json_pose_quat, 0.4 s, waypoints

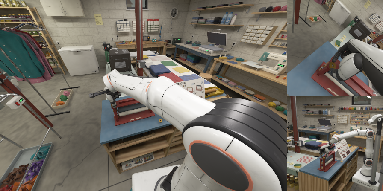R 555 278 205, 4 1 -100, 95 32 4, 11, tips 19 42 176, 28 89 176, 4 61 93, -14 58 84, -31 59 75. Base. Camera 26 144 676, 78 -13 -62, -16 -99 0
{"arm": {"position": [0.555, 0.278, 0.205], "rotation": [0.013, 0.582, 0.813, 0.016], "gripper": 0.011, "thumb": [0.019, 0.042, 0.176], "index": [0.028, 0.089, 0.176], "middle": [0.004, 0.061, 0.093], "ring": [-0.014, 0.058, 0.084], "little": [-0.031, 0.059, 0.075]}, "base": [0.000, 0.000, 0.000]}

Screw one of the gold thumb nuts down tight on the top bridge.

{"arm": {"position": [0.556, 0.277, 0.198], "gripper": 0.000, "thumb": [0.022, 0.056, 0.173], "index": [0.023, 0.084, 0.175], "middle": [0.009, 0.062, 0.102], "ring": [-0.014, 0.058, 0.090], "little": [-0.029, 0.056, 0.081]}}
